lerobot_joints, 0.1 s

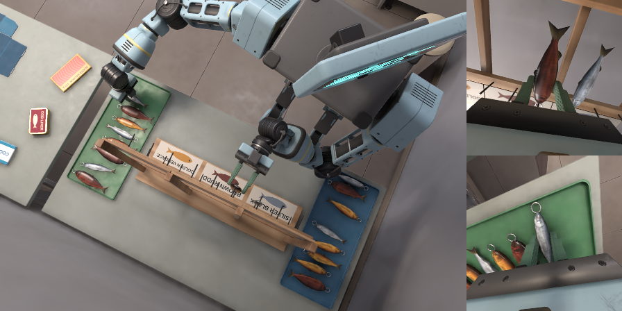R joints 50 69 -38 71 76 -75 -100, 427 -618 19, 0 1 -100, -100 -5 0, 25. L joints 51 -9 -56 118 -54 -83 42, 498 -27 347, 100 6 -2, -6 100 0, 40. Torso joints 431. Base. Camera 601 25 1447, -15 -11 -98, -59 81 0
{"right_j1.pos": 50.0, "right_j2.pos": 69.4, "right_j3.pos": -37.6, "right_j4.pos": 70.6, "right_j5.pos": 75.7, "right_j6.pos": -74.8, "right_j7.pos": -99.6, "right_grip.pos": 23, "left_j1.pos": 51.2, "left_j2.pos": -8.8, "left_j3.pos": -56.4, "left_j4.pos": 117.9, "left_j5.pos": -54.4, "left_j6.pos": -83.3, "left_j7.pos": 42.1, "left_grip.pos": 36, "t1.pos": 430.7, "forward.pos": 0.0, "left.pos": 0.0, "turn_left.pos": 0.0}

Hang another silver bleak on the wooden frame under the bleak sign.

{"right_j1.pos": 49.8, "right_j2.pos": 70.2, "right_j3.pos": -37.4, "right_j4.pos": 72.1, "right_j5.pos": 75.9, "right_j6.pos": -75.0, "right_j7.pos": -98.8, "right_grip.pos": 20, "left_j1.pos": 51.5, "left_j2.pos": -8.3, "left_j3.pos": -55.4, "left_j4.pos": 116.8, "left_j5.pos": -53.6, "left_j6.pos": -82.0, "left_j7.pos": 42.8, "left_grip.pos": 35, "t1.pos": 430.7, "forward.pos": 0.1, "left.pos": -0.1, "turn_left.pos": 0.0}
